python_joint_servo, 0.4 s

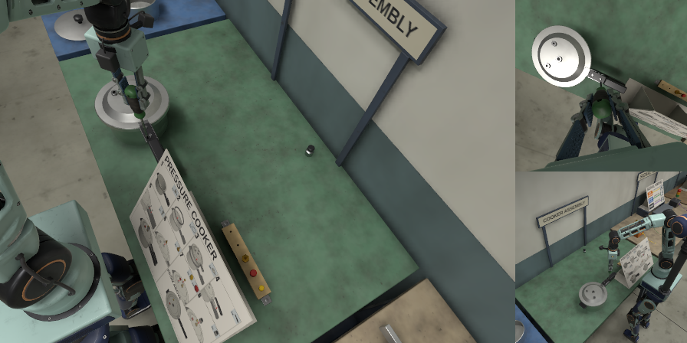R joints -30 9 20 108 -3 64 9, 309 307 1164, 0 0 -100, 66 -75 0, 30. Torso joints 443. Base. Camera 246 -271 1767, 32 39 -86, 86 -49 10
arm.servo_j([-0.519, 0.157, 0.345, 1.884, -0.055, 1.111, 0.162])
arm.gripper.move(0.030)
torso.move(0.443)
base.move(0.000, 0.000, 0.000)

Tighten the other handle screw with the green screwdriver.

arm.servo_j([-0.581, 0.153, 0.277, 1.886, -0.043, 1.113, 0.904])
arm.gripper.move(0.021)
